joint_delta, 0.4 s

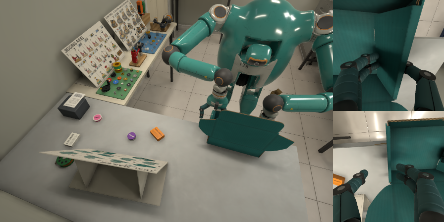R joints 69 48 -55 106 71 -95 -23, 460 -142 901, 10 1 -99, 0 100 1, 63, tips 0 -55 146, 12 25 146, -12 24 146. L joints 63 32 -57 96 54 -99 -23, 461 91 819, 11 10 -99, 0 99 10, 38, tips 0 27 145, 12 -29 146, -12 -27 146. Torso joints 480. Base. Camera 1007 -167 1580, -60 -23 -77, -32 95 -4

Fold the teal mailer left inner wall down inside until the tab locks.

R500500500500500500500479t500524500i500501500m500500500 L497507501504501502497484t500492499i500509499m500509499 B500500500
